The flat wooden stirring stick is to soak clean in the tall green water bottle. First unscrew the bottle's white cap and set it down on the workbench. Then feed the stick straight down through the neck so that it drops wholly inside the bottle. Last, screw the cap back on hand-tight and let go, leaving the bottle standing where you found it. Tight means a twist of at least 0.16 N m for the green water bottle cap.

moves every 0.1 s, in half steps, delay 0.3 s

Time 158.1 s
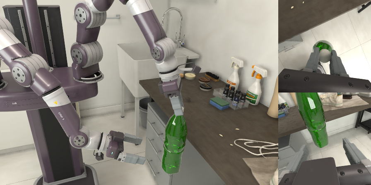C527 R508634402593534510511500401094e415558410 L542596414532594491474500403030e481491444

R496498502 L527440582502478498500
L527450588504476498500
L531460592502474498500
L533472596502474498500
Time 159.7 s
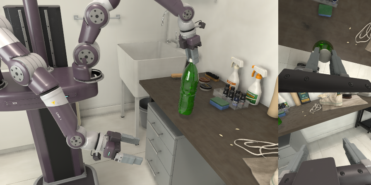C527 R506635402593534510511500401094e415558410 L569575491530594515543500410030e488491471

L502506508
L498498504
hold
hold
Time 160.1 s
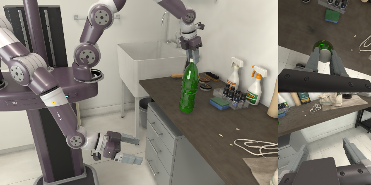C527 R506635402593534510511500401094e415558410 L572579500530594517549500413030e493494474

hold
hold
hold
R498500498
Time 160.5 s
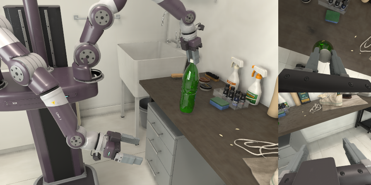C527 R506635402593534510511500401094e415558410 L572579500530594517549500413030e493495475

hold
hold
hold
L494496500500498500500
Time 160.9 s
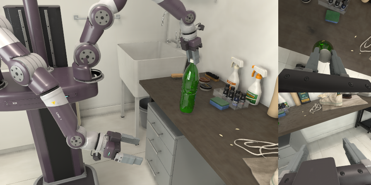C527 R506635402593534510511500401094e415558410 L572579500530594517549500413030e493495475

L490498502500496500500
L488498504500496500500
L490500502
L494504500
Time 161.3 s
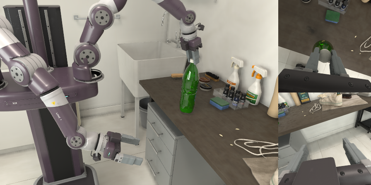C527 R506635402593534510511500401094e415558410 L572580500530594517550500413030e493495475

L496506500
L496506500
L496504500
L496494500
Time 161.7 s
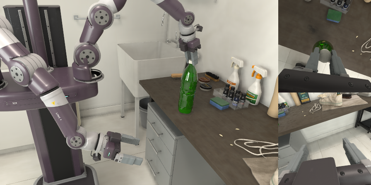C527 R506635402593534510511500401094e415558410 L570581500529594518552500414030e493495475

hold
hold
hold
hold
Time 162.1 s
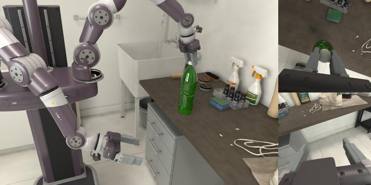C527 R506635402593534510511500401094e415558410 L570582500529594518551500414030e493495475

hold
L498498500500500500527
hold
hold
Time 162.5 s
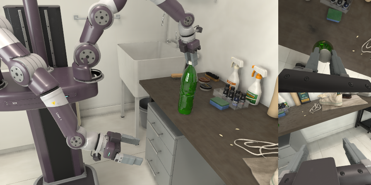C527 R506635402593534510511500401094e415558410 L570582500529594518551500414030e493495475

L498498502
L498496502
L494486498
L488470494
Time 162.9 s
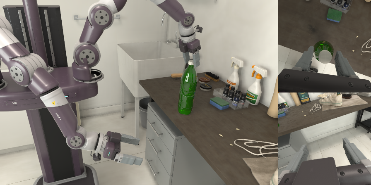C527 R506635402593534510511500401094e415558410 L570582500529594518551500414057e493495475

L478456490
L468450488
L452456485
L434464483
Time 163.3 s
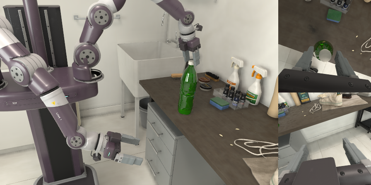C527 R506635402593534510511500401094e415558410 L570579500529594518551500414057e492494474

L422470481
L420472481
L430476483
L444482487
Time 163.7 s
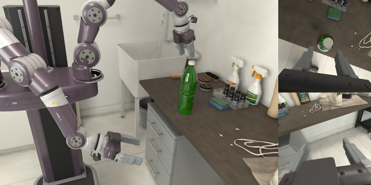C527 R506635402593534510511500401094e415558410 L560570497530594518551500414057e480487471

L466490492
hold
hold
hold
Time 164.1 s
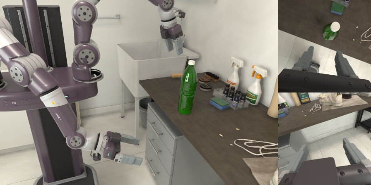C527 R506635402593534510511500401094e415558410 L545565493530594518551500414057e466482468

hold
hold
hold
hold
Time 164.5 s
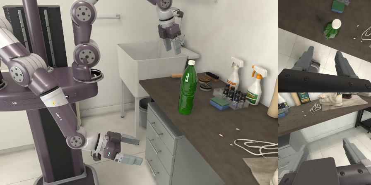C527 R506635402593534510511500401094e415558410 L544565493529594518551500414057e465482467

hold
hold
hold
hold
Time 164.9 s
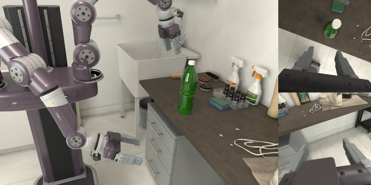C527 R506635402593534510511500401094e415558410 L544565493529594518551500414057e465482467

hold
hold
hold
hold
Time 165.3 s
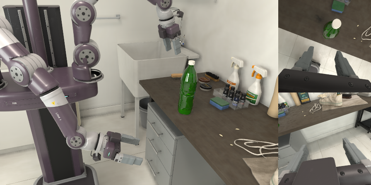C527 R506635402593534510511500401094e415558410 L544565493529594518551500414057e465482467

hold
hold
hold
hold
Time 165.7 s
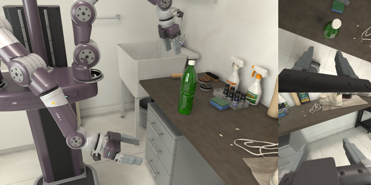C527 R506635402593534510511500401094e415558410 L544565493529594518551500414057e465482467

done
